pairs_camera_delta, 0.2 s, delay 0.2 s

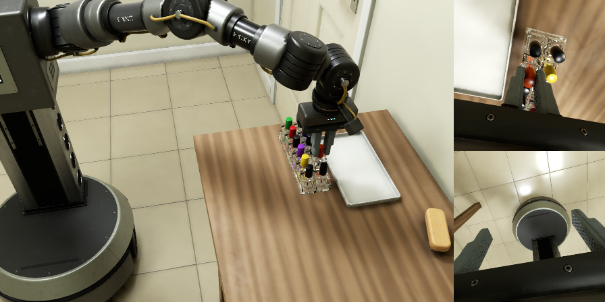R -550 65 811, 2 71 70, -98 14 -12, 110. L 203 -4 1003, 2 71 70, -98 14 -12, 14. Camera 789, -2 -71 -70

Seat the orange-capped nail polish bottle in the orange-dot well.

R: position x=+0 y=+0 z=+0 | L: position x=+0 y=+8 z=+8 rotation rx=-0.1 ry=+0.3 rz=-0.3 grip=-14
